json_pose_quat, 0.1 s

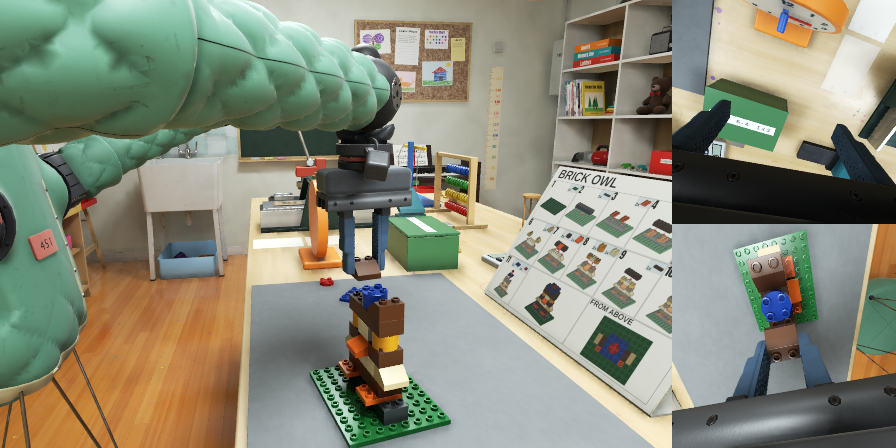R 623 -359 181, 0 0 -100, -100 -8 0, 30. L 824 251 295, 0 0 -100, 0 100 0, 110. Camera 446 -894 358, 25 94 -22, 97 -26 -1
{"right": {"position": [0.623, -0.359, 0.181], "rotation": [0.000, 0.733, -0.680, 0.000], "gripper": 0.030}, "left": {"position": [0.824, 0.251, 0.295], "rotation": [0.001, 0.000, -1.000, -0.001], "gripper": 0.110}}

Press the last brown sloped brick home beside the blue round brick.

{"right": {"position": [0.623, -0.358, 0.181], "gripper": 0.000}, "left": {"rotation": [0.001, 0.000, -1.000, 0.000]}}
